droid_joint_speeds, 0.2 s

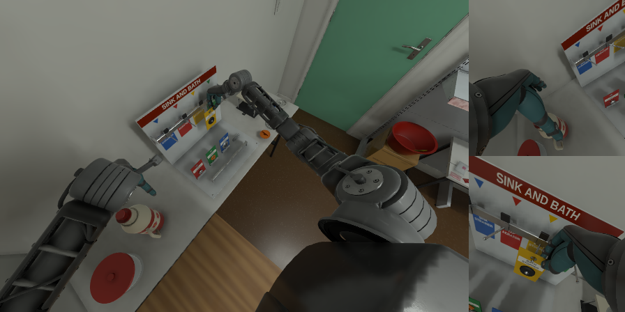R joints 28 38 -1 77 51 -64 -5, 652 -455 292, 12 20 -97, 99 -1 12, 0, tips 15 39 124, 23 52 125, 6 52 125, -10 43 56. L joints 75 23 -73 109 44 -98 75, 522 -1 421, 0 0 -100, -100 0 0, 96, tips 15 12 123, 21 -106 124, 4 -106 125, -13 -107 122. Torso joints 532. Camera 200 -51 872, 29 -37 -88, -79 -61 0

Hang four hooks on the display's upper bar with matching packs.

[0.20, -0.08, -0.09, -0.25, -0.04, 0.05, -0.08, 1.00, 0.000, 0.000, 0.000, 0.000, 0.000, 0.000, 0.000, 0.000, 0.000, 0.000, 0.000, 0.000, 0.00, 0.00, 0.00, 0.00, 0.00, 0.00, 0.00, 0.00, 0.000, 0.000, 0.000, 0.000, 0.000, 0.000, 0.000, 0.000, 0.000, 0.000, 0.000, 0.000, 0.000]
